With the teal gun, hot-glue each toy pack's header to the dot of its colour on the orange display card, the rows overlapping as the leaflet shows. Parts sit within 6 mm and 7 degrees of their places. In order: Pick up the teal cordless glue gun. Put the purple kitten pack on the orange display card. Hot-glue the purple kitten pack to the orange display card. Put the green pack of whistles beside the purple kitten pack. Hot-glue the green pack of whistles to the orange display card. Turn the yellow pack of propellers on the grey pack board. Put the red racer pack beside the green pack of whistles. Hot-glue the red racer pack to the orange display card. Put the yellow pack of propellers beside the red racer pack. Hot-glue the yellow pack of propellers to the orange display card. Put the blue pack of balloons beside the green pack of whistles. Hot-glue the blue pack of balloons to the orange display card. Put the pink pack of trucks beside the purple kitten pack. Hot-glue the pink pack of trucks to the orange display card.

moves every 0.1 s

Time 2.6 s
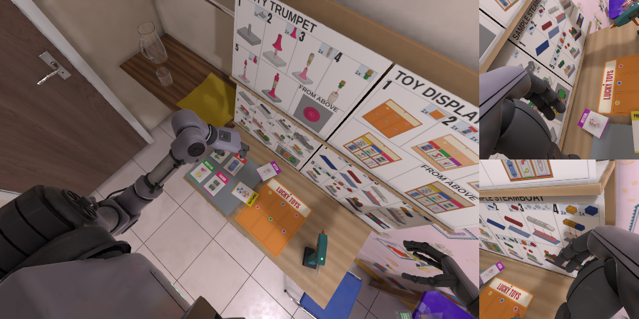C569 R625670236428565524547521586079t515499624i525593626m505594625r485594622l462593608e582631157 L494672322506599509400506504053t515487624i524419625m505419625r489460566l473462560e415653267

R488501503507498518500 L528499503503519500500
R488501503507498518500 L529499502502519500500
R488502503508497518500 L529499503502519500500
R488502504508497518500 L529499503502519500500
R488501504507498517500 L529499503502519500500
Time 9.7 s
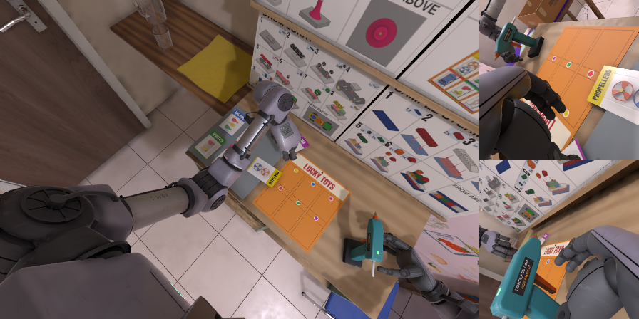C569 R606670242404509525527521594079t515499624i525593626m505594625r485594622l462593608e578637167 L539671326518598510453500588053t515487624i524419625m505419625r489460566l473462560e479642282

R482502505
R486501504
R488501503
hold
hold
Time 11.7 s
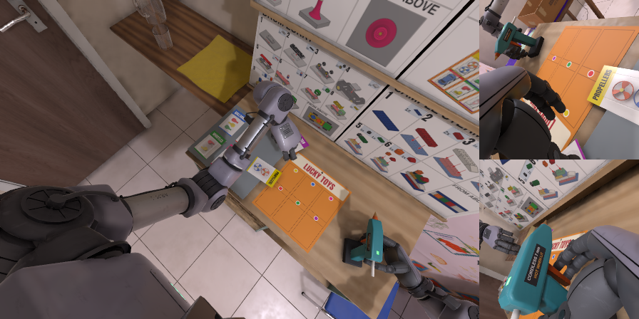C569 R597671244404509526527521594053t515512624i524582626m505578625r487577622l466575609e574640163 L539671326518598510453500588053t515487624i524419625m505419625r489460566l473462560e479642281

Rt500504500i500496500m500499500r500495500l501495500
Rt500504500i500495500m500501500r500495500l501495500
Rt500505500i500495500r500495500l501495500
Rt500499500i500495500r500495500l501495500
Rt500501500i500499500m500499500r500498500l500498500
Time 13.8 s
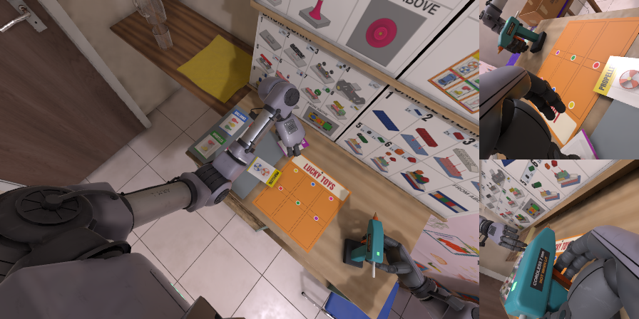C569 R597668244404509526527521594046t514516624i523577625m505577626r487571622l467572609e574639161 L544671331518598510453500588053t515487624i524419625m505419625r489460566l473462560e482638286

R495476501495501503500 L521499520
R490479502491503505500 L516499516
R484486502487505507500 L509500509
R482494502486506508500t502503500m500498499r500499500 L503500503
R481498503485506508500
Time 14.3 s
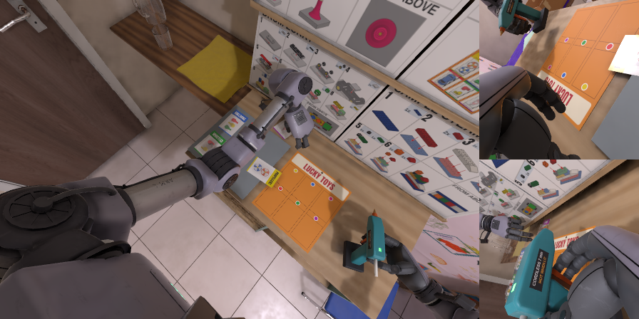C569 R591659245405505530530539587046t514516624i523577625m505577626r487571622l467572609e572637151 L551671337518598510453500588053t515487624i524419625m505419625r489460566l473462560e487630293

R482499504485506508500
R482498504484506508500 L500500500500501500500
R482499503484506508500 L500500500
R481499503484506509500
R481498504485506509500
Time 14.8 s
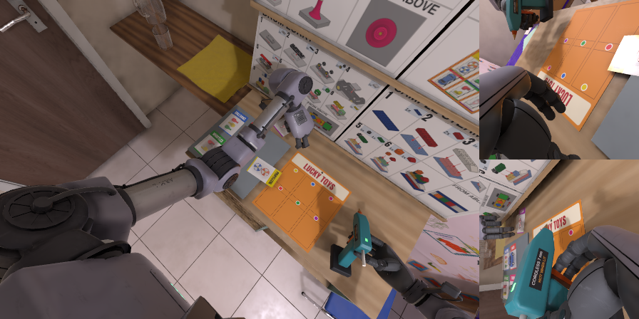C569 R582659247408501540530566569045t515517624i523577625m505577625r487571622l467572609e567638145 L551671337518598510454500589053t515487624i524419625m505419625r489460566l473462560e487630293

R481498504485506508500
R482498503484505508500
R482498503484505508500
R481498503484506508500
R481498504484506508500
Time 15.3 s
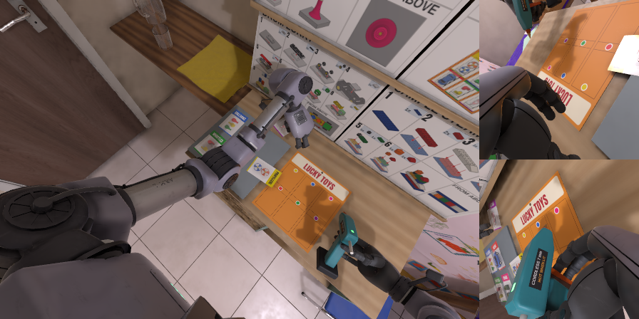C569 R573658249413501549525586544045t515517624i523577625m505577625r487571622l467572609e561642145 L551671338518598510454500589053t515487624i524419625m505419625r489460566l473462560e487630293

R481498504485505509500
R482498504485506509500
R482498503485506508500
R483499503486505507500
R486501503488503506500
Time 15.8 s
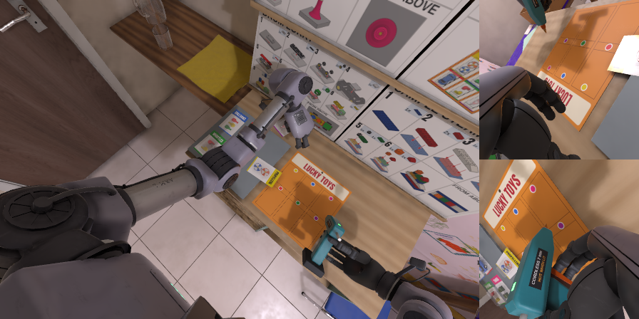C569 R563657251418502557515597517045t515517624i523577625m505577625r487571622l467572609e553647150 L551671337518598510454500589053t515487624i524419625m505419625r489460566l473462560e487630293

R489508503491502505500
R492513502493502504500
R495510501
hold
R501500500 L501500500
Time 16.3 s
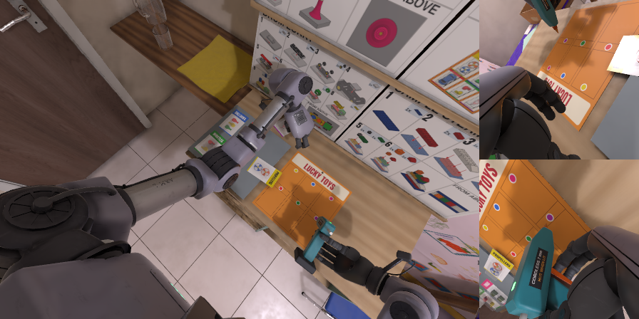C569 R560661252420504560510599507045t515518624i523577625m505577625r487571622l467572609e547651155 L551671337518598510454500589053t515487624i524419625m505419625r489460566l473462560e487630293

hold
hold
hold
L498501508502498497500
L495502517503497494500
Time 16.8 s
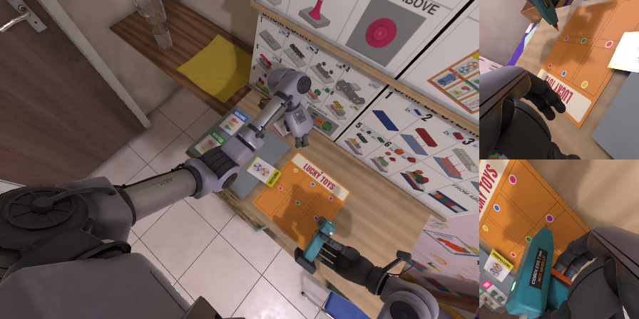C569 R560661252420504559510599507045t515518624i523577625m505577625r487571622l467572609e547651155 L551671340521597512452500588053t515487624i524419625m505419625r489460566l473462560e487631293

L491503526505495491500
L490503531507494489500
L490503532507494489500
L491503530506495489500
L493503526505496491500
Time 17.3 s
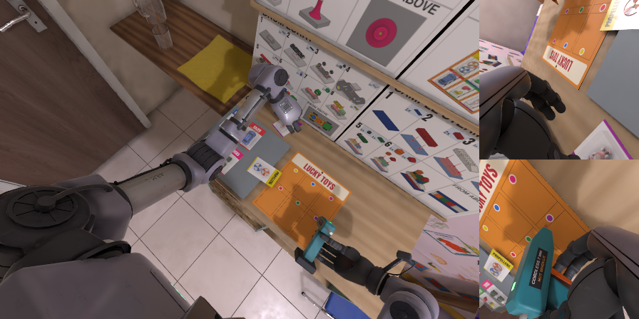C569 R560661252420504559510599507045t515518624i523577625m505577625r487571622l467572609e547651155 L547672355536590524445500583053t515487624i524419625m505419625r489460566l473462560e477634299

L494503520505496493500
L496501512503497495500
hold
hold
hold
hold
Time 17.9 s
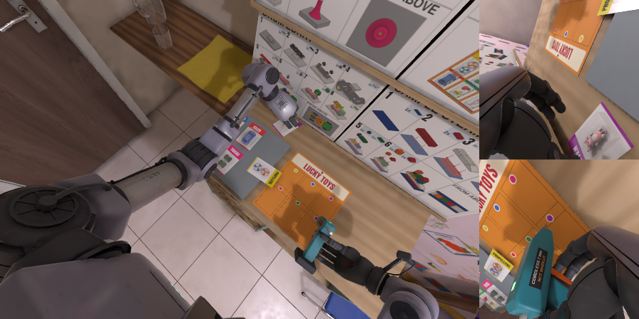C569 R560661252420504559510599507045t515518624i523577625m505577625r487571622l467572609e547651155 L546672359540587528442500581053t515487624i524419625m505419625r489460566l473462560e472635301

R500507500500499501500 L501513500500502500500
R500513501500498501500 L502524500500503501500
R500514501501498501500 L501527500
R500511501501498501500 L501523500501501500500
R500507500 L500519500
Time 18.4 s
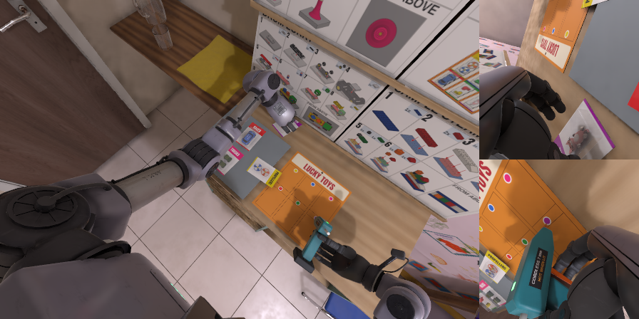C569 R560666252418502557508599509045t515518624i523577625m505577625r487571622l467572609e545652157 L546682359540588527444500583053t515487624i524419625m505419625r489460566l473462560e474633301

L500514500
L500507500
L500503500
hold
hold
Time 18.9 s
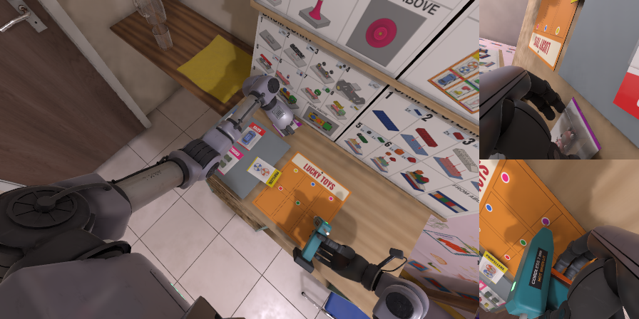C569 R560667252418502557508599509045t515518624i523577625m505577625r487571622l467572609e545652158 L546686359540587527445500583053t515487624i524419625m505419625r489460566l473462560e474633301

Rt500503500i500496500m500497500 Lt500498500i500502500m500502500
Rt501507500i500494500m500496500 Lt500495500i500505500m500505500
Rt501512498i499491499m500494499 Lt500495500
Rr500499499 Lt500495500i500499500m500505500
Rt501511498i499489498m500492498r500498500l500498500 Lt500501500i500499500m500505500
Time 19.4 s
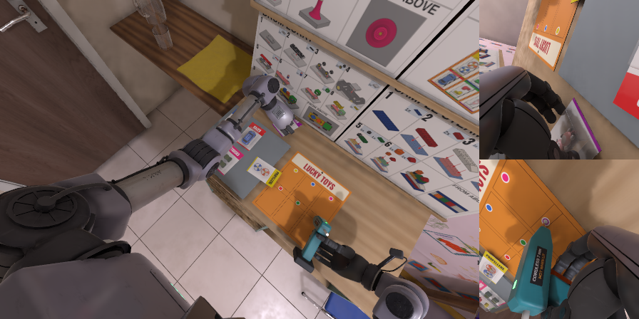C569 R560667252418502557508599509037t515523623i523575625m505576625r487570621l467572609e545652158 L546686359540587527445500583044t515482624i523422625m505425625r489460566l473462560e474633301

Rr500497500l501497500 Lm500505500
Lm500505500
Rr500499500 Lm500505500
Ri499492499 Lm500505500
Lt500498500m500501500
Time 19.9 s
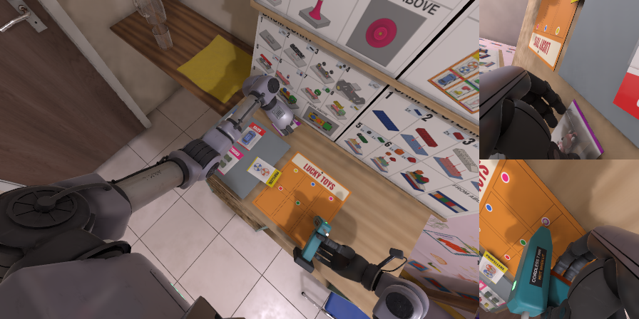C569 R560667252418502557508599509037t515522624i523573625m505574625r487569622l467569609e545652158 L546686359540587527445500583045t515486624i523421625m505431626r489460566l473462560e474633301

Lt500492499i500503500m500501499r500500499l500500499
Lt501486498i500506499m500504498r500500497l500500497
Lt501485498i499507499m500507498
Lt500488498m500508497r500500497l500500497
Lt500488498i500505500m500512497r500500497l500500498
Lt500487498l500500498
